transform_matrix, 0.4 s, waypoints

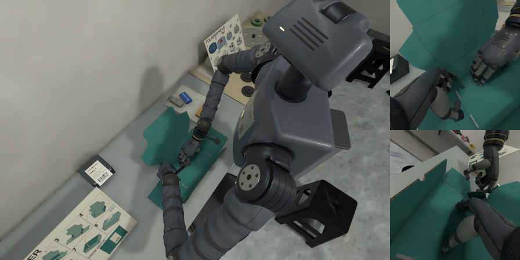R 284 -61 15, -2 6 -100, 45 89 4, 96, tips 15 -11 123, 21 105 124, 4 105 125, -13 107 122, -28 104 102. L 347 61 59, -27 -18 -95, -81 57 12, 30, tips 16 -16 107, 16 -78 108, 6 -43 75, -10 -40 66, -21 -39 60. Base. Camera 219 408 1077, 7 -52 -85, -97 -23 6
right matrix: -0.894 0.447 -0.016 0.284 0.446 0.893 0.056 -0.061 0.039 0.043 -0.998 0.015; gripper: 0.096; thumb: 0.015 -0.011 0.123; index: 0.021 0.105 0.124; middle: 0.004 0.105 0.125; ring: -0.013 0.107 0.122; little: -0.028 0.104 0.102
left matrix: -0.522 -0.809 -0.270 0.347 -0.800 0.574 -0.175 0.061 0.297 0.124 -0.947 0.059; gripper: 0.030; thumb: 0.016 -0.016 0.107; index: 0.016 -0.078 0.108; middle: 0.006 -0.043 0.075; ring: -0.010 -0.040 0.066; little: -0.021 -0.039 0.060
base: 0.000 0.000 0.000

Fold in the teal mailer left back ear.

right matrix: -0.894 0.446 -0.042 0.279 0.445 0.895 0.030 -0.063 0.051 0.009 -0.999 -0.003; gripper: 0.087; thumb: 0.018 0.003 0.127; middle: 0.005 0.104 0.127
left matrix: -0.524 -0.823 -0.217 0.345 -0.809 0.561 -0.174 0.044 0.265 0.084 -0.961 0.057; gripper: 0.029; thumb: 0.016 -0.016 0.106; index: 0.015 -0.077 0.107; middle: 0.006 -0.043 0.074; ring: -0.010 -0.041 0.065
